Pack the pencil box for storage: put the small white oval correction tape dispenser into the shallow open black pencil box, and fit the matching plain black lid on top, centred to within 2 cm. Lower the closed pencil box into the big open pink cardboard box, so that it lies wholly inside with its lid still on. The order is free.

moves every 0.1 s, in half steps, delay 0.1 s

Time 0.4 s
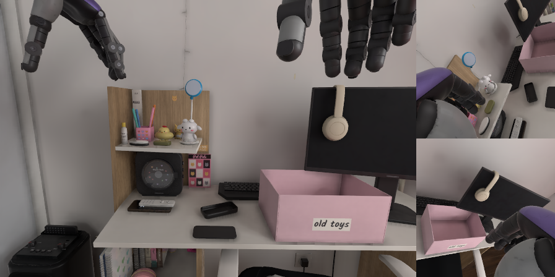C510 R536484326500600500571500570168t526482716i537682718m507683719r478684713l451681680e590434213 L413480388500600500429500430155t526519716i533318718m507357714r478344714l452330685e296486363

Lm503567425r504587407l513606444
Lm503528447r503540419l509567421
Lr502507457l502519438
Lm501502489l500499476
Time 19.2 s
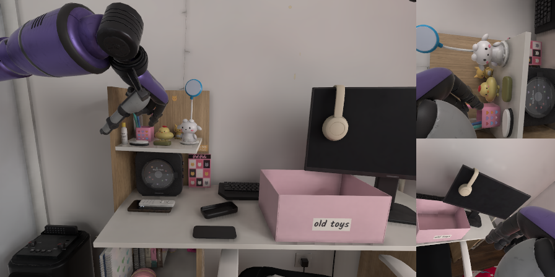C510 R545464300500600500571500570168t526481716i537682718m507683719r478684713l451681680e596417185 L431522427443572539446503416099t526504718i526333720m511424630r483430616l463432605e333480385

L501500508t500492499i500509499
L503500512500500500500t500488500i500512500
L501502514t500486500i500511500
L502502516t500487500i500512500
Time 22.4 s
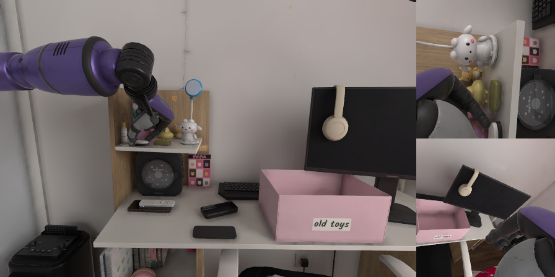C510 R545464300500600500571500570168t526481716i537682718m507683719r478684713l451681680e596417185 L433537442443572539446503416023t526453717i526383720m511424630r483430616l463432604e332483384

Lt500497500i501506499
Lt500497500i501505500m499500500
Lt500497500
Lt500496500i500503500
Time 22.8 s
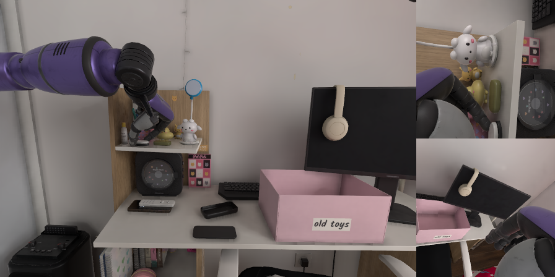C510 R545464300500600500571500570168t526481716i537682718m507683719r478684713l451681680e596417185 L433537442443572539446503416017t526450717i528388720m510424630r483430616l463432604e332483384

Lt500496500i501505500
Lt500496500
Lt500499500i500501500
Lt500495498i499505498m500499497r500500497l500500498
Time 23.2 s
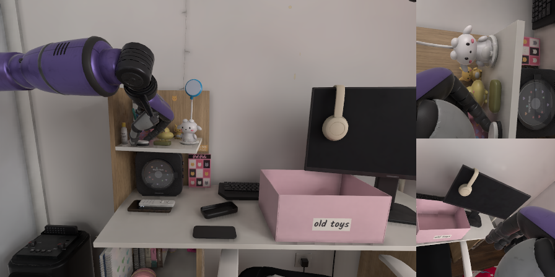C510 R545464300500600500571500570168t526481716i537682718m507683719r478684713l451681680e596417185 L433537442443572539446503416014t526448718i528390720m510424630r483430616l463432604e332483384

Lt501490497i500510497m500501494r500500495l501500495
Lt501487496i500512496m501501494r500500495
Lt501487497i501511497m501500494r500500495l501499496
Lm500500494r500499495l501499496
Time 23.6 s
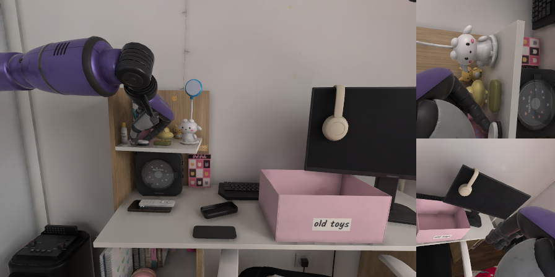C510 R545464300500600500571500570168t526481716i537682718m507683719r478684713l451681680e596417185 L433537442443572539446503416011t526447717i527393719m511424624r483430610l463431599e332483384

Lm500500494r500499495l501499496
Lt502487497m500500495r500499495l501499496
Lm500500495r499499495l500499496
Lm500500495r499499495l500499496
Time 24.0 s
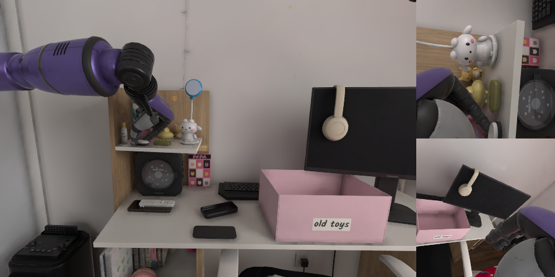C510 R545464300500600500571500570168t526481716i537682718m507683719r478684713l451681680e596417185 L433537442443572539446503416012t526446717i527393719m512424617r483429604l463429594e332483384

L499490496m500500495r499499496l500499496
L498478494m500499496r499498497l500499497
L502466484
L509460468m500498498r500497498l500498499
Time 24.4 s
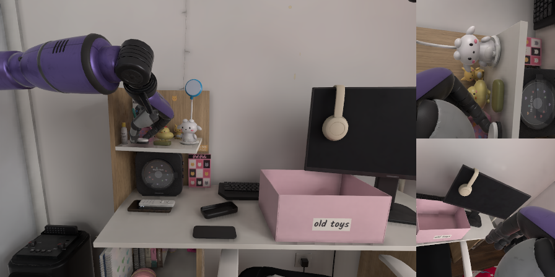C510 R545464300500600500571500570168t526481716i537682718m507683719r478684713l451681680e596417185 L433533441443572539446503416012t526446717i527393719m512423611r482428599l462428590e332483384

L520470442
L533490416e572492523
L537504414r499498499
L530506430
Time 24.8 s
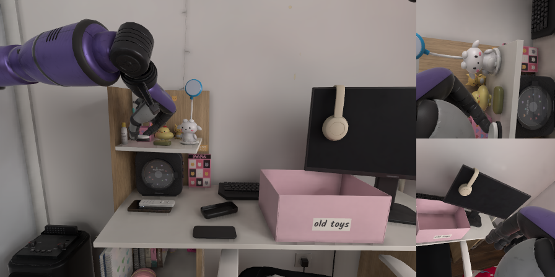C510 R545464300500600500571500570168t526481716i537682718m507683719r478684713l451681680e596417185 L439530426445573541445505417013t526446717i527393719m512422610r483426598l462426589e339481387

L525508443e568500520
L525508445e569472517
Re506516510 L540512439e586444515
L559516431e611430514
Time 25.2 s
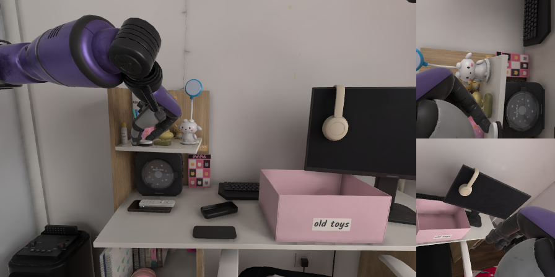C510 R544464300500600500571500570168t526481716i537682718m507683719r478684713l451681680e596417185 L445533414444572541445504416013t526446717i527393719m512422610r482425598l461426589e350475389

L576526442496496500500e623432511
L587538463493492494500e626434503
L594544482492492490500e625438495
L596544492492494490500e617448490
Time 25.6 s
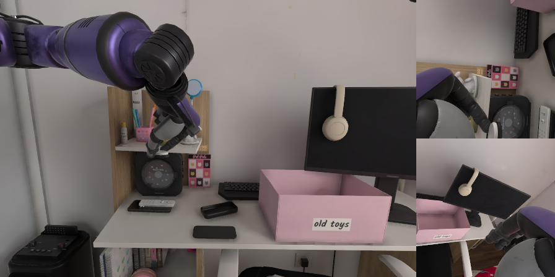C510 R545464300500600500572500570168t526481716i537682718m507683719r478684713l451681680e596417185 L463541405444574536450504414013t526446717i527393719m512422610r482425598l461426589e374460390

L595544494494494490500e605480493
L595544496495496487500e597516496
L596548498496496484500e589532497
L593550502498496484500
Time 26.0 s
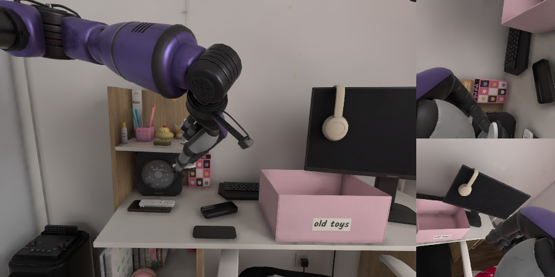C510 R545464300500600500572500570168t526481716i537682718m507683719r478684713l451681680e596417185 L484551405445578529456502410013t526446717i527393719m512422610r482425598l461426589e396458388

L589554507496494480500
L581560519495492476500
L559568539493488473500e525554503
Re506512509 L534572558492484469500
